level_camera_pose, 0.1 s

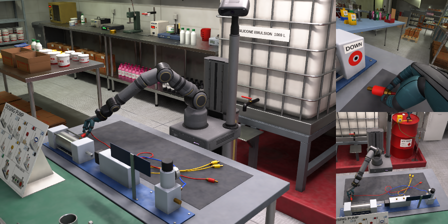R -451 784 1831, -35 82 -45, -76 3 65, 3, tips 13 27 104, 13 50 105, 5 37 56. Base. Camera 1696, -1 34 94, 100 2 0
R387696708465582455424503565003t500500500i500500500m500500500 B500500500

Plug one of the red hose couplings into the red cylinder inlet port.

R383691706453575454431501573000t501506498i501493498m500500499
